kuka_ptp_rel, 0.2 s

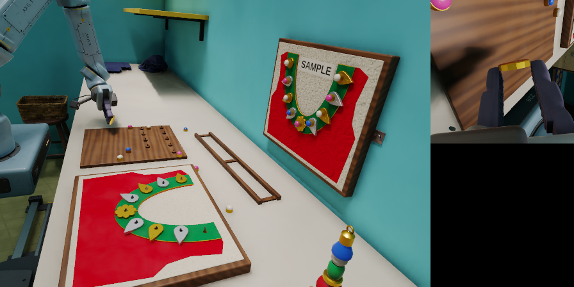R joints -46 39 -3 129 -69 66 61, 376 124 52, 17 -76 -62, 10 -62 78, 26. Torso joints 481. Base. Camera 370 -805 385, 36 84 -41, 93 -36 8

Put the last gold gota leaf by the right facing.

PTP_REL {A1 -0.85, A2 -0.20, A3 -2.02, A4 0.02, A5 1.49, A6 -1.85, A7 15.14}
GRIP(19.1)
